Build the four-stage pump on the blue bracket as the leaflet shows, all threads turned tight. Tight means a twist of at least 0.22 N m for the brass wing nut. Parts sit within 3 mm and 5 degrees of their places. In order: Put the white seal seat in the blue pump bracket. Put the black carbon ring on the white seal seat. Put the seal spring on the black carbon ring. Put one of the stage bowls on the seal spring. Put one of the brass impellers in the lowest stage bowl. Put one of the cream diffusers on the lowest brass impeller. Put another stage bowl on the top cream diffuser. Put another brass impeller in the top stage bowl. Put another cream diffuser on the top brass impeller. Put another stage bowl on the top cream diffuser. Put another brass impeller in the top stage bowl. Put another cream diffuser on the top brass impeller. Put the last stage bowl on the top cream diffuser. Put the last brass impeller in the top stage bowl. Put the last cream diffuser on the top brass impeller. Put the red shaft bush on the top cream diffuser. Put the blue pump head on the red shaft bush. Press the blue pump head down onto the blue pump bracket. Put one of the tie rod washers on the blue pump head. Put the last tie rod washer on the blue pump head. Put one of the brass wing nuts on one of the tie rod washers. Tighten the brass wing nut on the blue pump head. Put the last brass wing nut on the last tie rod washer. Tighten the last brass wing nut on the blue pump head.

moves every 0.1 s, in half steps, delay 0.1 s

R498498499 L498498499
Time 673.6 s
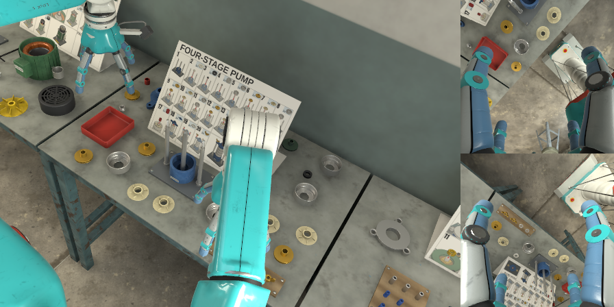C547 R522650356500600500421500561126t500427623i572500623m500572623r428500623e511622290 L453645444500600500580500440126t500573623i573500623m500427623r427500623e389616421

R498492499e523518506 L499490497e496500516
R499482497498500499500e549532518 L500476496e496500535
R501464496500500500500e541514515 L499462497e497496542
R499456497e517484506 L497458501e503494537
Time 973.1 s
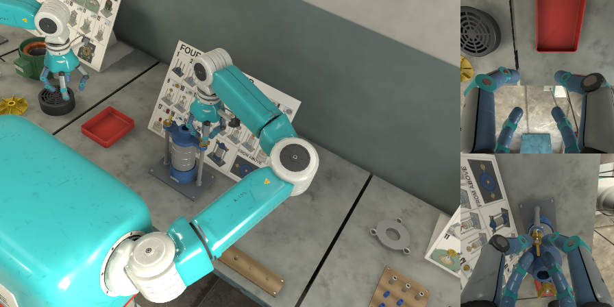C547 R511691448501600500401501487020t500483623i516500623m500516623r484500623e552650390 L414696488501600500598499521059t500536623i537500624m500463623r464500623e341639483

R500496500500390500500
R498496499500390500500
R499498497500390500500
R499498497502390501500e502508501
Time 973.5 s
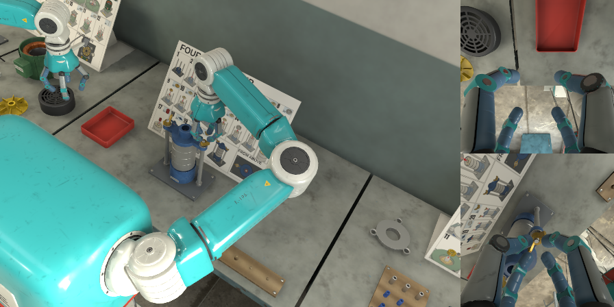C547 R511691449500600500441500419020t500483623i516500623m500516623r484500623e552653391 L414696488500600500598500521059t500536623i537500624m500463623r464500623e341639483

R499498497502398501500e499486497
R499496497501436498500
R498496499501476498500
hold
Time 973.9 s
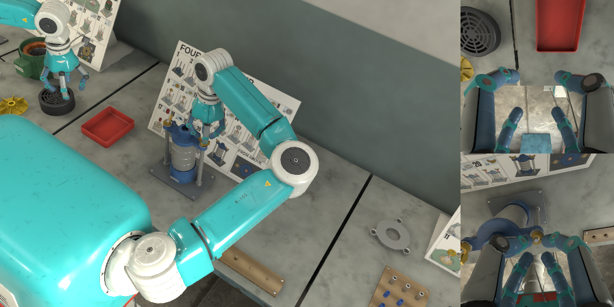C547 R511691448501600500504500400020t500483623i516500623m500516623r484500623e552652391 L414696488501600500598499521059t500536623i537500624m500463623r464500623e341639483

hold
R501518498500512500500
R499534497500530500500
R501526498500562500500e503504497
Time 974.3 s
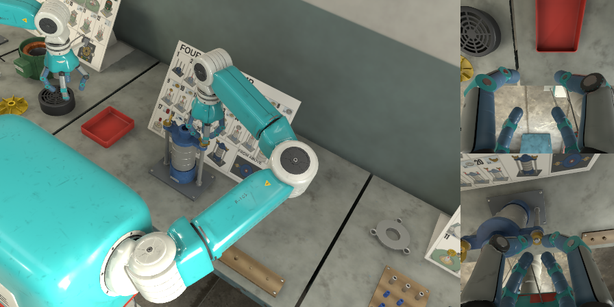C547 R511692449501600500503500400020t500483623i516500623m500516623r484500623e552653391 L413696488501600500598500521059t500536623i537500624m500463623r464500623e341639483

R498508499500592500500e503490492
R499498497500608500500e500486496
R499498497500610500500
R500498500500610500500
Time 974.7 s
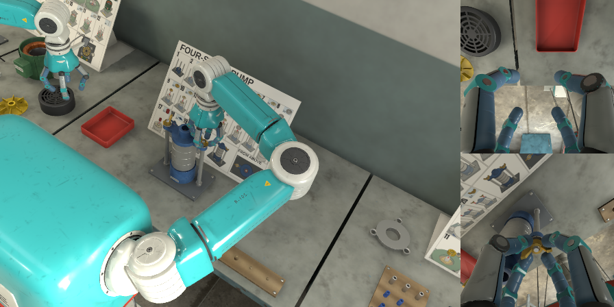C547 R511696448501600500446501416020t500483623i517500623m500516623r483500623e553652390 L413696488501600500598499521059t500536623i537500624m500463623r464500623e341639483

R500498500500610500500e497482497
R500498500502610501500r500500501
R501498498500610500500
R501498498500612500500
